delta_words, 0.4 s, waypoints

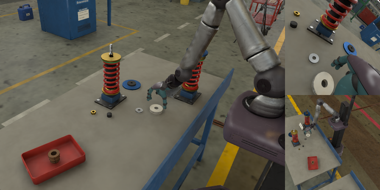R 125 711 1027, 0 100 0, -74 0 67, 86, tips 15 -4 125, 24 97 126, 6 97 125, -10 40 66, -21 39 60. Base. Camera 1502, 4 55 84, 100 -7 0

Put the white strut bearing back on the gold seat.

R down 35 tipaway 0 close 1t500500500i500499500m500499500r500500501l501500500 B500500500
